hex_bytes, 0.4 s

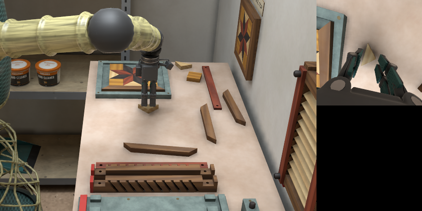R 6 951 1655, 0 100 0, 2 0 -100, 44. Base. Camera 1005, 2 51 86, 100 -4 0

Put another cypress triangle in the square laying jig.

80D80190080180081C9B3800800800
